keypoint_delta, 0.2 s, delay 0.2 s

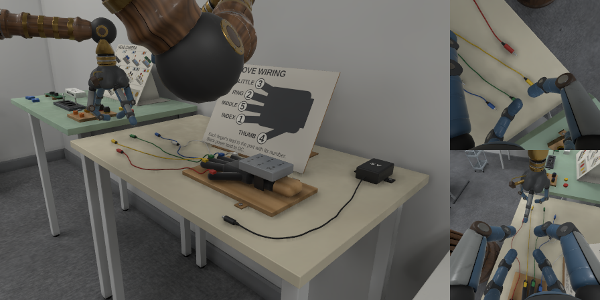R -149 87 940, -64 66 40, 77 53 36, 56, tips 0 -38 178, 38 0 179, 0 38 179, -38 0 179. L -379 282 1135, 1 100 0, -75 0 -66, 21, tips 0 20 163, 146 0 158, 0 -20 163, -146 0 158. Base. Camera 373, 0 33 94, 100 0 0

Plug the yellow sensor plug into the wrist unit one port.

R500500500497498499503503502i500500500m500500500r500500500 L501573501496500498502500505t500500500i500500500m500500500 B500500500
